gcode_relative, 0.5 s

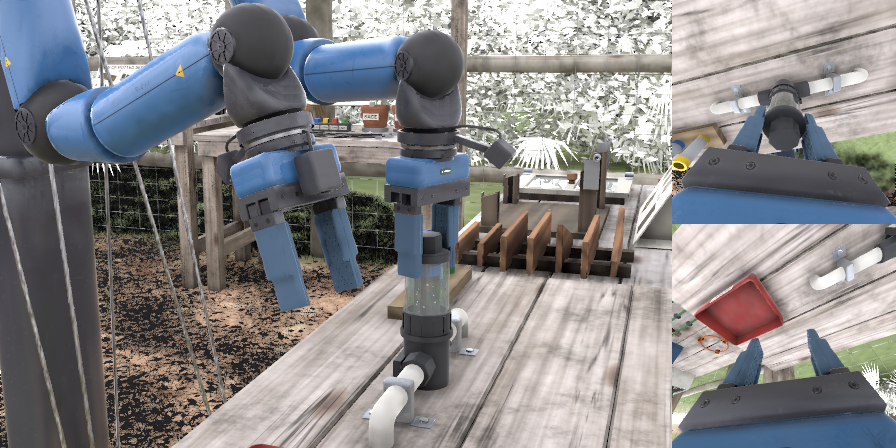R 560 -318 186, 34 -7 -94, 21 98 0, 63. L 563 -67 148, 0 -1 -100, -30 -95 1, 51. Base. Camera 913 -959 402, -45 87 -21, 89 46 -1

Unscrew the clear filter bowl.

T2 G91 G1 X0.3 Y1.2 Z1.1 A0.0 B0.0 C56.5 S37.4
